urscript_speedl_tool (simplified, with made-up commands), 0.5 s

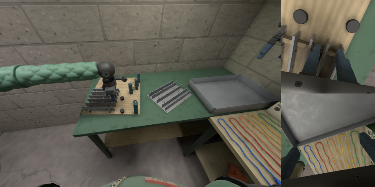R 693 211 502, 0 100 0, 100 0 3, 110. L -172 456 430, 1 100 0, 9 0 -100, 28. Base. Head -2 44. Camera 561, 0 69 72, 100 0 0

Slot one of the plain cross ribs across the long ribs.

right: speedl(in_tool([0.000, 0.000, 0.000, 0.00, 0.00, 0.00]), a=5)
right: rq_move(0)
left: speedl(in_tool([-0.145, 0.053, 0.009, 0.00, -0.01, 0.15]), a=5)
left: rq_move(191)
set_base([0.000, 0.000, 0.000])
set_head([0.00, 0.00])
